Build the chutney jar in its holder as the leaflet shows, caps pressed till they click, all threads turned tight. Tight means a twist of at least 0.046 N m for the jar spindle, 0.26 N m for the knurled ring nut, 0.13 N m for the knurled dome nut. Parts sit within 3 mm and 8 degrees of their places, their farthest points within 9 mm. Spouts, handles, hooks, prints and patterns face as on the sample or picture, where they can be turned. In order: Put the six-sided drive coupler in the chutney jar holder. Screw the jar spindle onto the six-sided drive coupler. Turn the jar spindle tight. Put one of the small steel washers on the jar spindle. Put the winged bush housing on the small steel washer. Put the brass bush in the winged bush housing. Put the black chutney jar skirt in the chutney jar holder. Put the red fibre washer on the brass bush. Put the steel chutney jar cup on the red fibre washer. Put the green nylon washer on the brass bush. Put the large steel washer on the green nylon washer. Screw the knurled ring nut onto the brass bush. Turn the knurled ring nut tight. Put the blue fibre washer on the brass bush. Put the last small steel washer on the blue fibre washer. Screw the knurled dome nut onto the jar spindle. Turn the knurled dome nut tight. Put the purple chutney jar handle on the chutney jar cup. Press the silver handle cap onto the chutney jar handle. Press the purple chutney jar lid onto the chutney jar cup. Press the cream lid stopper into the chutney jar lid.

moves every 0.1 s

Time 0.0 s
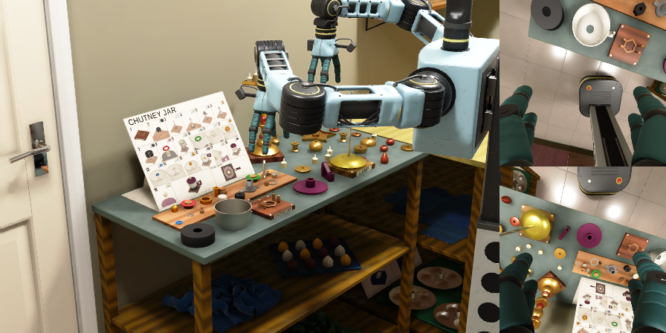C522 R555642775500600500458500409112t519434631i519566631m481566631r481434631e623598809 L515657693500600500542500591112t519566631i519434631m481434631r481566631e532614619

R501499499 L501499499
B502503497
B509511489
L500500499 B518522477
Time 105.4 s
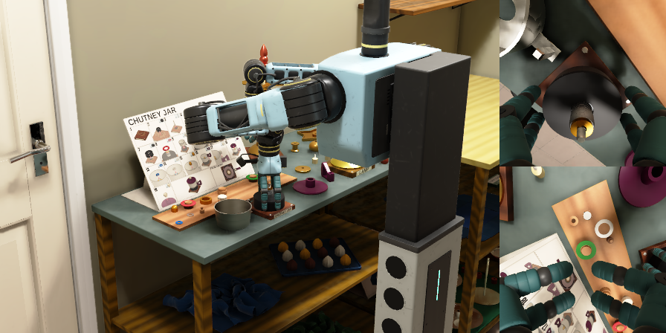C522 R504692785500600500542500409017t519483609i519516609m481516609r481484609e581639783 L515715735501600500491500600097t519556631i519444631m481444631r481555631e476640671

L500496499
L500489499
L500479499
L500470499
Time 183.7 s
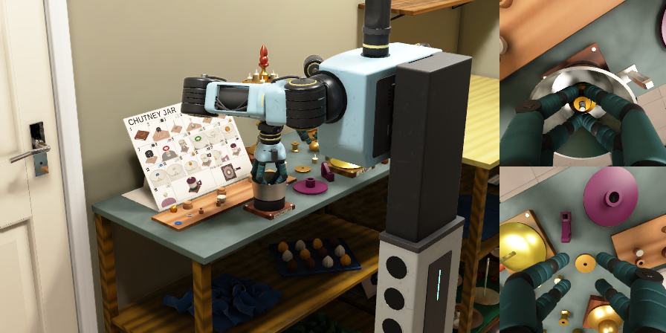C522 R549692798500600500410500457030t518477631i519523631m481523631r481477631e625642789 L515706734500600501597500525005t520509631i519488631m481495630r481505630e474624674

L499504498499537499500
L499504498499536500500
L499504498499536500500
L499504498499536500500
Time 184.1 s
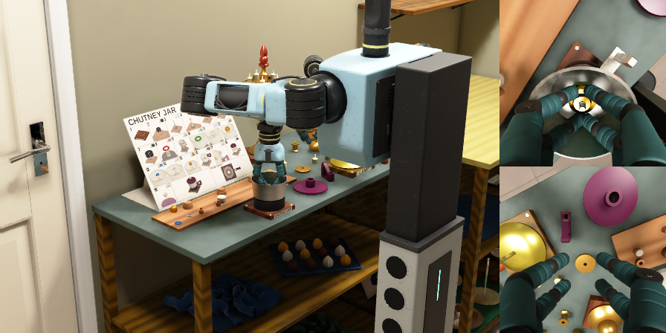C522 R549692798500600500410500457030t518477631i519523631m481523631r481477631e625642789 L515706734500600501599500486005t520509631i519487631m481495630r481505630e474623674

L499504499499536500500
L499504499499536500500e501497502
L499504499499536500500e501497502
L499504499499535500500e501497502
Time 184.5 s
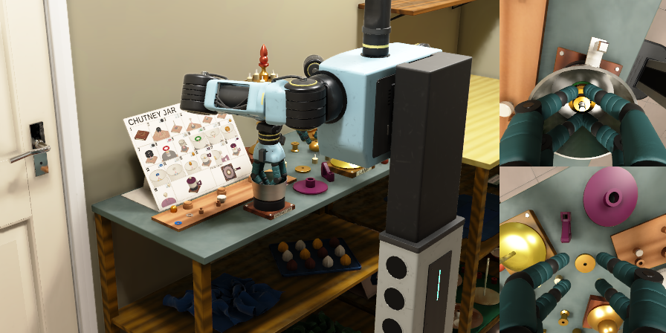C522 R549691798500600500410500457030t518477631i519523631m481523631r481477631e625642789 L515706733500600501586500450005t521508631i519487631m481495630r481505630e474622674

L499503499499531500500
L499503499499524500500
L499503499499516501500
hold
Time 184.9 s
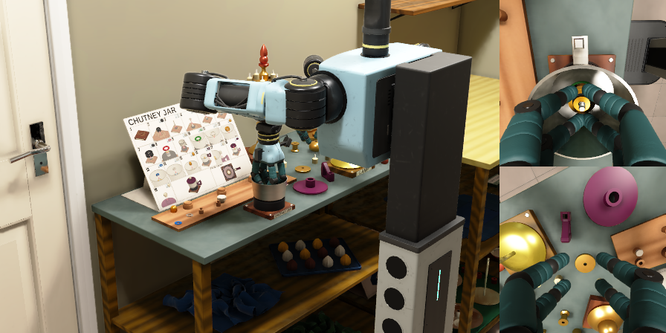C522 R549692798500600500410500457030t518477631i519523631m481523631r481477631e625642789 L515706733501600501572500430004t522506630i519487632m481496629r481506630e474622674

L500503499
hold
hold
L500503500500508500500
L500503500500514500500
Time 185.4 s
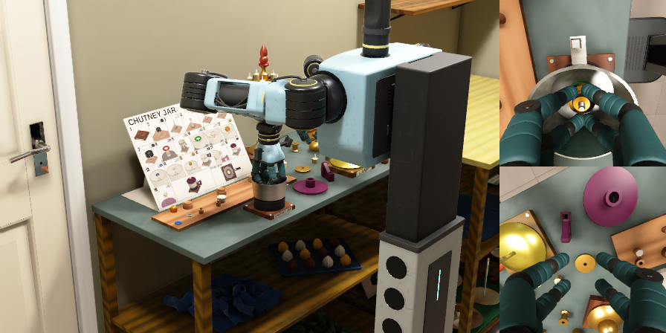C522 R549691798500600500410500457030t518477631i519523631m481523631r481477631e625642789 L515706733500600501570500428003t522506630i519487632m481496629r481506630e474622675

L499503500499520500500
L500503500499521501500
L500503500499516501500
hold
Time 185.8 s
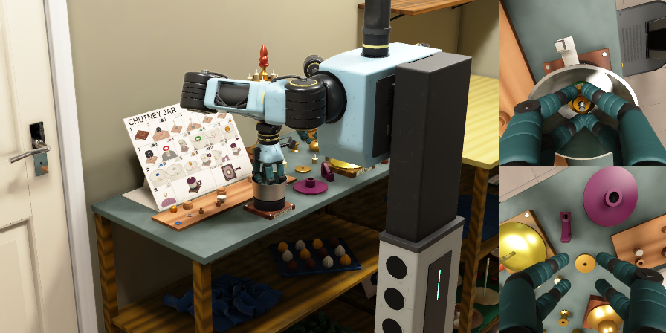C522 R549691798500600500410500457030t518477631i519523631m481523631r481477631e625642789 L514706734501600501554500416002t523505630i519487631m481498629r481508630e474621675

hold
hold
hold
L500502499499508501500
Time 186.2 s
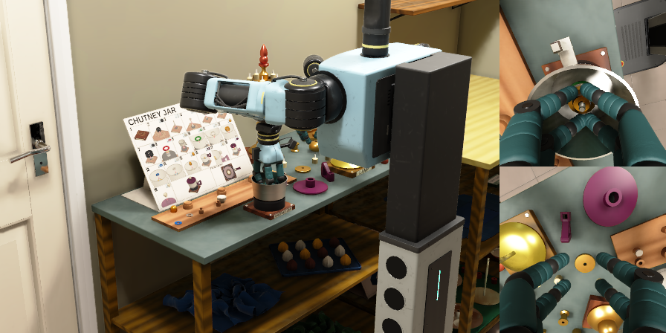C522 R549691798500600500410500457030t518477631i519523631m481523631r481477631e625642789 L514706734501600501552500414002t523504629i519487631m481498629r481508631e474621675

L500502499499514501500
L500502500499519501500
L500502499499519501500
L500502499500515501500t495488493m500516489
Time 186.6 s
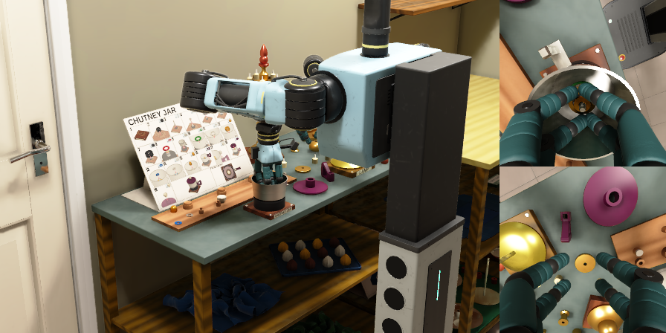C522 R549692798500600500410500457030t518477631i519523631m481523631r481477631e625642789 L514706734501600500536500407000t523502629i519487631m481500628r481509631e475621675

hold
hold
hold
hold
hold
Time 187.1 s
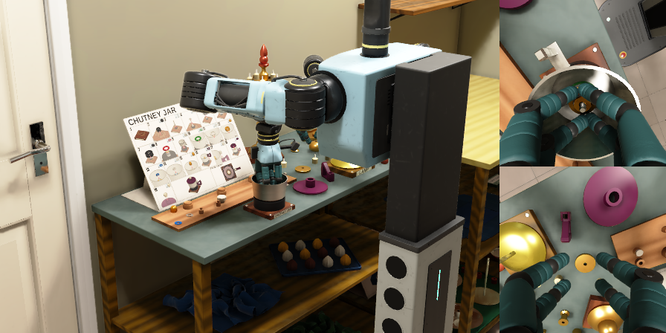C522 R549692798500600500410500457030t518477631i519523631m481523631r481477631e625642789 L514706734501600501531501405000t523502629i519487631m481501627r481510631e474621675

L500502499499509501500
L500502499499517501500
L500502499499523501500
L500502499499524501500
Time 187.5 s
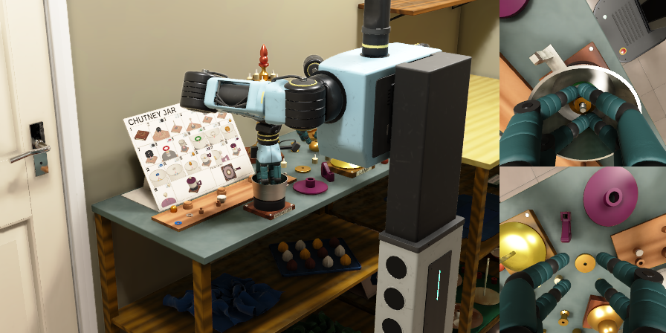C522 R549692798500600500410500457030t518477631i519523631m481523631r481477631e625642789 L514706734501600501519501402000t523501628i519488630m481502626r481511632e475621675

L500501498499519501500
Lt497491495i500524488m500512493r500473484
hold
hold
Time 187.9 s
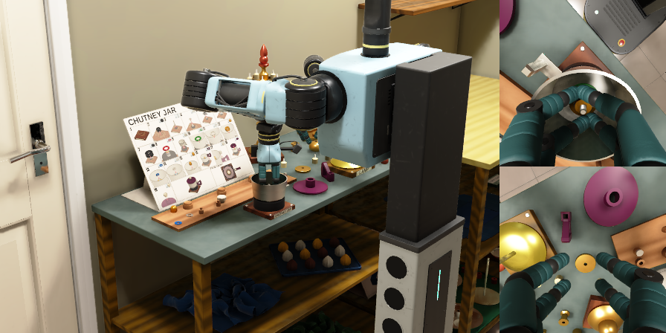C522 R549692798500600500410500457030t518477631i519523631m481523631r481477631e625642789 L515706734500600500503500400000t521500627i519490630m481502626r481511632e475621676

Li500524487m500513492
hold
L499501498
L499499498
L499498498t499493496i500521489m500510494r500475486
L499497498t499502500i500511495m500499500r500486493
L499496499t499512503i500498500m500487504r500500498
